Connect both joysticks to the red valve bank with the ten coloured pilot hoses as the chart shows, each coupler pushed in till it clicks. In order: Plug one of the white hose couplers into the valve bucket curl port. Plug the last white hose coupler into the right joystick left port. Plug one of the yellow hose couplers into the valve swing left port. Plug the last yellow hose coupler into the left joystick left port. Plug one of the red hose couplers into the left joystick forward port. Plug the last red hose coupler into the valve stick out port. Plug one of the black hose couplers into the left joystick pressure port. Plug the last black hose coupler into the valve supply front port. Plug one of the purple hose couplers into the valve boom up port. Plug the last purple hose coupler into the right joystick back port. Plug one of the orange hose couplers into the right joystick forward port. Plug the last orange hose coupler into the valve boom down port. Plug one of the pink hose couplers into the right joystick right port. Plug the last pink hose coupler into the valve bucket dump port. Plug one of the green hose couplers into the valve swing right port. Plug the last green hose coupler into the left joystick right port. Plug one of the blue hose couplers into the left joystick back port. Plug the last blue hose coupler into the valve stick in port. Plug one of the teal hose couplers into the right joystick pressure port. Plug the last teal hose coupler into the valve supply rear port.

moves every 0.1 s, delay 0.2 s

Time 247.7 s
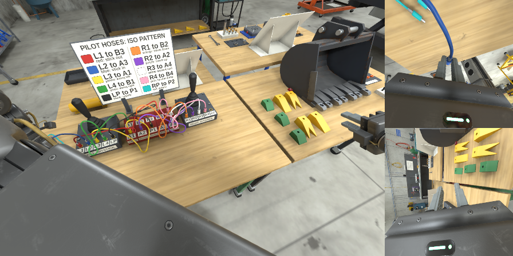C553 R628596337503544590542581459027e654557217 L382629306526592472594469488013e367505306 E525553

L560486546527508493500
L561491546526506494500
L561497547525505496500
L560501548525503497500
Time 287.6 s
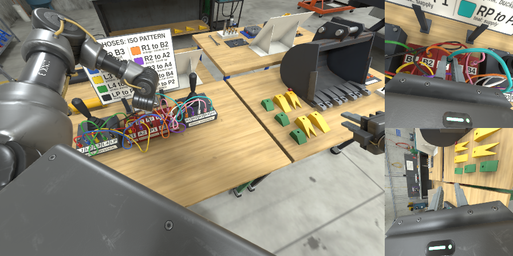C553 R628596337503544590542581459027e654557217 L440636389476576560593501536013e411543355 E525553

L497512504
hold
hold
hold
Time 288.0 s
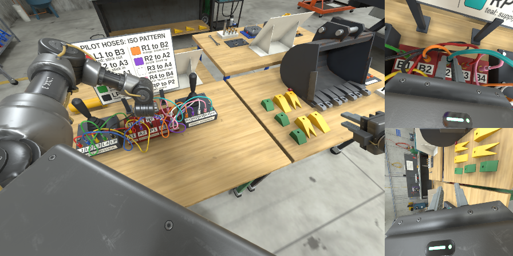C553 R628596337503544590542581459027e654557217 L436649394476574562594501535013e405556352 E525553

hold
hold
hold
hold
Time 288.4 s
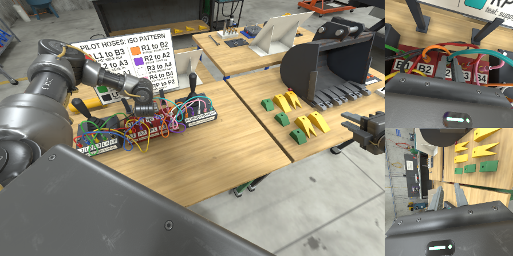C553 R628597337503544590542581459027e654557217 L436649394476574563594501535013e404556352 E525553

hold
L500505500
L499510500
L499512500
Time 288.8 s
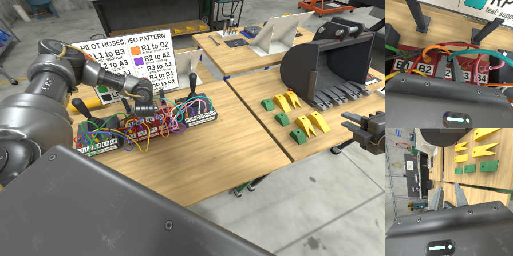C553 R628596337503544590542581459027e654557217 L436649394476574563594501535013e405556352 E525553

L499511500
L500512500
L499514500500500500500
L499515500499500500500
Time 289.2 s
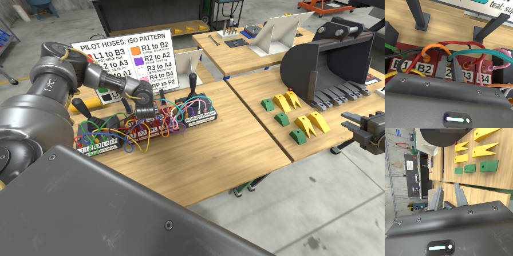C553 R628596337503544590542581459027e654557217 L436653394476575562594501535013e405558352 E525553

L499516500498500500500
L499517500
L499518499498500499500
L499518499
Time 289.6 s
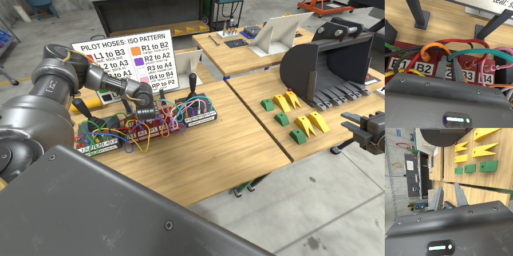C553 R628597337503544590542581459027e653557218 L435655395476575562594502535013e405559353 E525553

L499514500
L499509500501500500500
L500506501502500500500
L500505501
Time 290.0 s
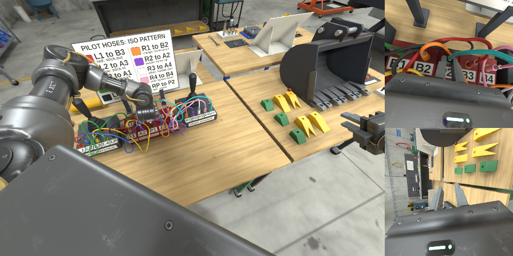C553 R628597337503544590542581459027e653558218 L435656395476576561594502534013e405560353 E525553

hold
hold
hold
hold
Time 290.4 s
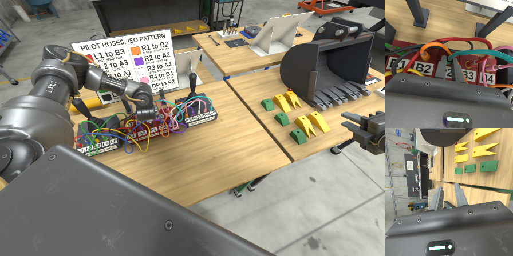C553 R628596337503544590542581459027e654557218 L435656394476575561594501534013e405560352 E525553

L499511500500500500500
L498516500499500500500
L498518499
L498517500
L499511500499500500500
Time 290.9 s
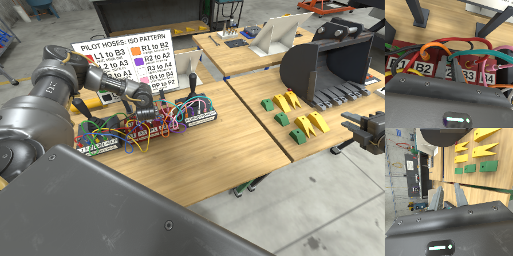C553 R628596337503544590542581459027e653557218 L435656395476575561594502534013e404560353 E525553

L500506501501500500500
L500505501
hold
hold
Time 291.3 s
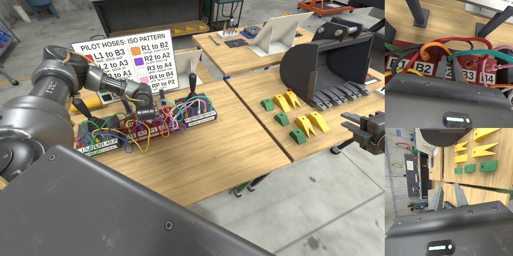C553 R628597337503544590542581459027e654557218 L435656394476575562594502534013e404560352 E525553

hold
hold
L500501501500500500500
hold
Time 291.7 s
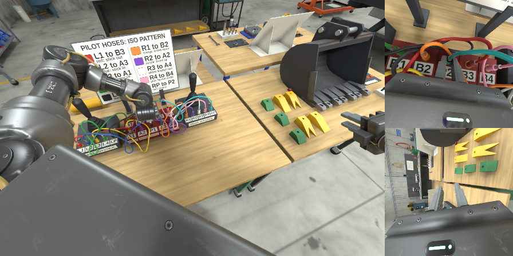C553 R628596337503544590542581459027e654557218 L435656394476575562594502534013e404560352 E525553

hold
hold
L500500500500500500500
hold
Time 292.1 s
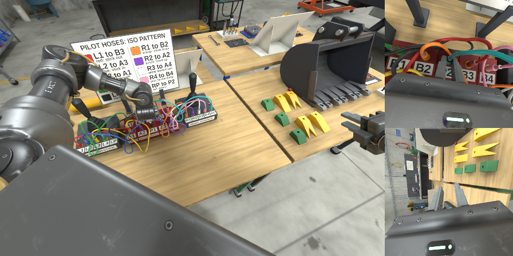C553 R628596337503544590542581459027e654557217 L435656394476576561594502534013e404560351 E525553

hold
hold
L500500500500500500500
hold
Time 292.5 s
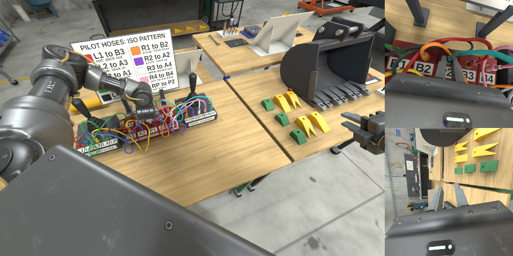C553 R628596337503544590542581459027e654557217 L435656394477576560594502534013e404560351 E525553

hold
hold
L500500500500500500510
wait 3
L500501500501500500500
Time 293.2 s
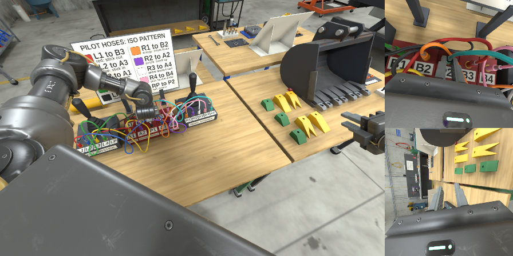C553 R628596337503544590542581459027e654557217 L435656394477577560594502534013e404559351 E525553

L501499498503500501500
L503496493504500501504
L506484484
L509471477
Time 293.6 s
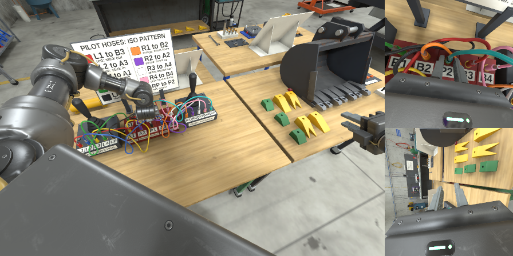C553 R628596337503544590542581459027e654557217 L436655393476576561594502535023e405560352 E525553

L510456477500501499500e515468508
L508448481e517456508
L505450491499500495500e496456500
L505459500498500490500
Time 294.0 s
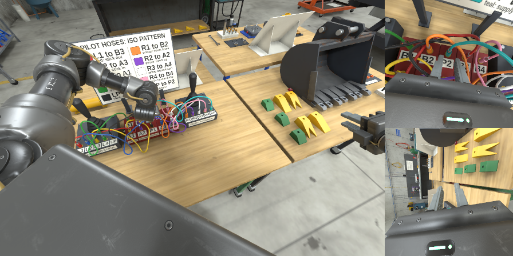C553 R628596337503544590542581459027e654557217 L438647387476574562594501535026e408555353 E525553

L507468505498502483500
L513473506498504478500
L520472503499507474500
L528467500501509471500
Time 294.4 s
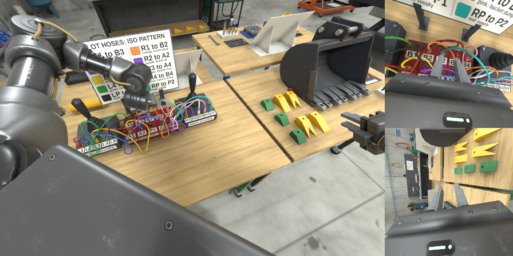C553 R628597337503544590542581459027e653557217 L441628385487578561594490533026e399542350 E525553

L532462496503511471500
L533459494505512472500
L532455491507513473500
L531454488509513474500
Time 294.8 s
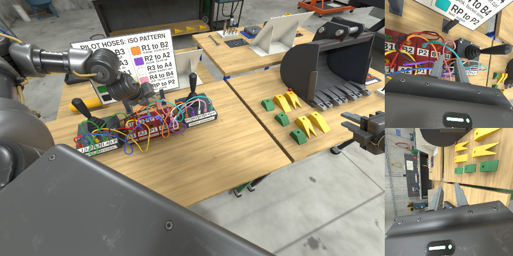C553 R628596337503544590542581459027e654557217 L451617385521576561587457524026e377544334 E525553

L526455486509512477500
L521460486509511480500
L515470489507508485500
L510480493505505490500
